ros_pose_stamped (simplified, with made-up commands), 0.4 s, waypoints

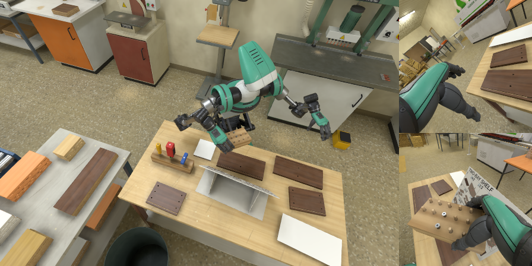R 439 -342 295, -1 57 -82, 100 1 0, 85, tips 15 -6 124, 21 94 125, 4 94 126, -12 95 122, -28 107 101. L 556 218 231, 34 0 -94, -94 0 -34, 96, tips 15 12 123, 21 -106 124, 4 -106 125, -13 -107 122, -28 -104 102. Base. Camera 958 -760 1209, -55 25 -80, 38 92 3
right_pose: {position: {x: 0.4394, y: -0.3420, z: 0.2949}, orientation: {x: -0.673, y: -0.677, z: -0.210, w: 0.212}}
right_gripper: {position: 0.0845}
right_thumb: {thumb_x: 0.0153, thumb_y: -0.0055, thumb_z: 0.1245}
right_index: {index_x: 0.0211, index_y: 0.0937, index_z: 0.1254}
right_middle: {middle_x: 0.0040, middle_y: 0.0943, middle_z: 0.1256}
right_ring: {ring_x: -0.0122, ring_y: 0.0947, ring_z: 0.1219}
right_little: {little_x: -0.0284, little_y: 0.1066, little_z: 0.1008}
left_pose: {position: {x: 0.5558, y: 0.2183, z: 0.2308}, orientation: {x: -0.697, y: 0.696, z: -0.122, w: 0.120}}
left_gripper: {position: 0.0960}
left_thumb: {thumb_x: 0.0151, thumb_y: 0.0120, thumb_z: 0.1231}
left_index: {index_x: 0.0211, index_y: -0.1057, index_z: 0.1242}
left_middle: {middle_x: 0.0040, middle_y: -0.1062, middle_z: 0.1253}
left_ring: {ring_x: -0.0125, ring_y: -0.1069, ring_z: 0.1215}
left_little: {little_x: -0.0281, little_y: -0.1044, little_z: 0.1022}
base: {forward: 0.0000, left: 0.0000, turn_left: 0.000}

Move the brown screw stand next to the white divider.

right_pose: {position: {x: 0.4400, y: -0.3415, z: 0.2964}, orientation: {x: -0.672, y: -0.677, z: -0.211, w: 0.214}}
right_gripper: {position: 0.0698}
right_thumb: {thumb_x: 0.0134, thumb_y: 0.0547, thumb_z: 0.1185}
right_index: {index_x: 0.0198, index_y: 0.0598, index_z: 0.1220}
right_middle: {middle_x: 0.0038, middle_y: 0.0749, middle_z: 0.1227}
right_ring: {ring_x: -0.0117, ring_y: 0.0864, ring_z: 0.1225}
right_little: {little_x: -0.0269, little_y: 0.1024, little_z: 0.1029}
left_pose: {position: {x: 0.5558, y: 0.2190, z: 0.2306}, orientation: {x: -0.697, y: 0.696, z: -0.122, w: 0.120}}
base: {forward: 0.0067, left: 0.0288, turn_left: -0.145}
